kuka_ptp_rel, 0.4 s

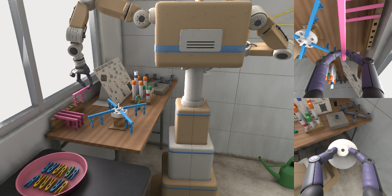R joints 25 53 -60 130 -25 -38 151, 338 -119 234, 49 58 -65, 76 -64 0, 27, tips 0 -22 146, 0 21 147. L joints -2 114 -121 106 45 16 -22, -21 601 231, 25 -7 -97, 30 95 1, 5, tips 0 12 145, 0 -9 146. Torso joints 679. Base. Camera -1175 173 648, 92 7 -38, 7 -100 -1

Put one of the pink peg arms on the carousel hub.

R: GRIP(11.5)
L: PTP_REL {A1 -11.53, A2 2.50, A3 11.48, A4 8.64, A5 -7.41, A6 0.39, A7 -38.63}
L: GRIP(0.0)
